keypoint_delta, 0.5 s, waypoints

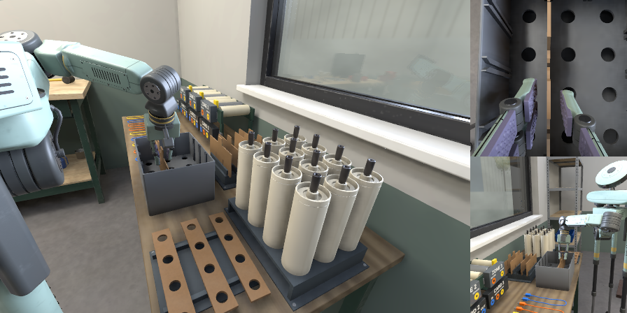R -209 309 613, -18 92 36, 90 0 45, 24. Base. Camera 403, 2 44 90, 100 -5 0

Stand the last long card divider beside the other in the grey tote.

R500477500 B500500500
